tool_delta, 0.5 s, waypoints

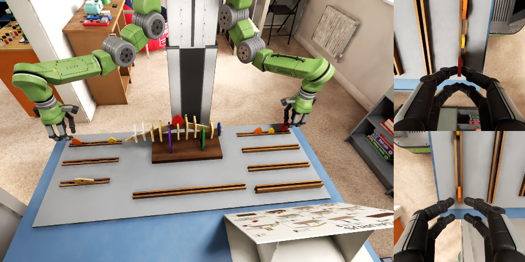R -485 615 532, 0 100 0, 11 0 -99, 17, tips 18 -17 147, 18 17 147, -18 16 147, -18 -17 147. L 430 618 626, 0 100 0, -11 0 99, 0, tips 19 7 146, 18 -8 147, -18 -4 146, -18 5 145. Base. Camera 698, 3 74 68, 100 -4 0

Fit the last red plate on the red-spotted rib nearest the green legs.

R500500500500500500501t500500500i500500500m500500499r500500500 L589448457502500499500t500474484i500538473m500536473r500465475 B500500500
